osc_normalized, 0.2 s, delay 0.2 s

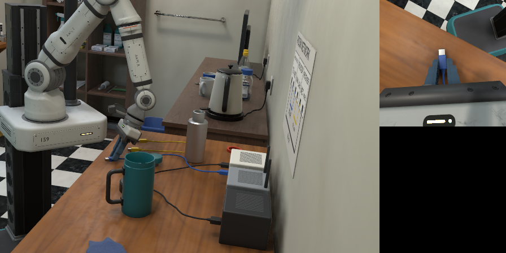R 352 137 18, -9 -43 -90, -98 21 0, 14. Base. Camera 1637 -554 627, -75 58 -31, 59 80 9

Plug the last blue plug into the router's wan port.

[0.032, 0.039, 0.211, -0.001, 0.001, 0.014, 1.00, 0.000, 0.000, 0.000]
